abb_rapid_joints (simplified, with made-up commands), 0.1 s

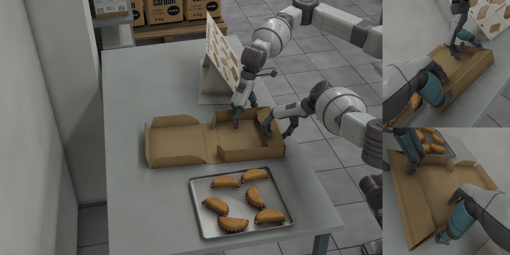R joints 137 62 -105 111 87 -59 16, 709 -258 34, -16 -11 -98, 81 56 -20, 67, tips 21 -2 153, 21 118 154, 9 54 93. L joints 142 30 -108 130 46 -70 93, 626 -78 64, 16 -5 -99, -92 35 -17, 34, tips 22 -36 151, 30 -90 154, 6 -92 153. Torso joints 288. Base. Camera 1153 1310 1195, -11 -79 -60, -98 17 -5
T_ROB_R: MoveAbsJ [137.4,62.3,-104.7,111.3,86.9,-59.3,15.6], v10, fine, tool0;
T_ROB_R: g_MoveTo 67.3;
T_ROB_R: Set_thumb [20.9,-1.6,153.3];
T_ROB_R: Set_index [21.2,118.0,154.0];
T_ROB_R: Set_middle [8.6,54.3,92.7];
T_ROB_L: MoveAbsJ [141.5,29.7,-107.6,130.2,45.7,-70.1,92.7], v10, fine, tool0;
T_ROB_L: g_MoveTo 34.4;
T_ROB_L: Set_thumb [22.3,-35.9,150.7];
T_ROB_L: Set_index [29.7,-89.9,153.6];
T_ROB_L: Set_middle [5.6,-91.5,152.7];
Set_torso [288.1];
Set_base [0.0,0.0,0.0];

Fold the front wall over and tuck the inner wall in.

T_ROB_R: MoveAbsJ [136.8,60.9,-105.4,109.8,87.6,-60.5,15.0], v60, fine, tool0;
T_ROB_R: g_MoveTo 70.7;
T_ROB_R: Set_thumb [20.9,-1.4,153.3];
T_ROB_R: Set_index [22.8,125.5,152.8];
T_ROB_R: Set_middle [8.7,54.3,93.1];
T_ROB_L: MoveAbsJ [140.4,27.5,-107.4,127.6,48.7,-74.2,96.3], v150, fine, tool0;
T_ROB_L: g_MoveTo 16.0;
T_ROB_L: Set_thumb [23.4,-45.3,149.2];
T_ROB_L: Set_index [29.7,-78.9,152.1];
T_ROB_L: Set_middle [5.6,-86.2,152.8];
